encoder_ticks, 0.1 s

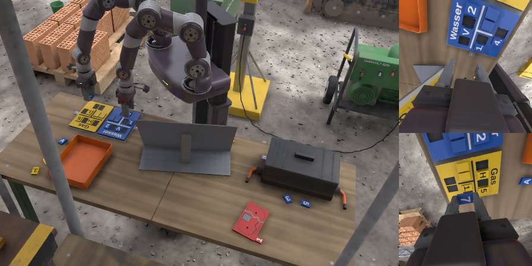R joints -4 33 29 95 -1 23 -127, 443 -167 123, 0 -1 -100, 74 67 -1, 37. L joints -30 11 51 101 2 18 -14, 324 35 138, 0 -1 -100, -67 -74 1, 50. Torso joints 834. Base. Camera 741 1306 1270, -39 -61 -69, -87 50 5
2007,2429,2375,3125,2035,2313,599,37,1708,2172,2623,3194,2072,2248,1883,50,834,0,0,2048

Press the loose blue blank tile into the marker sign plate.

1920,2408,2422,3182,2044,2231,676,26,1793,2037,2613,3323,2053,2269,1837,50,834,0,0,2048
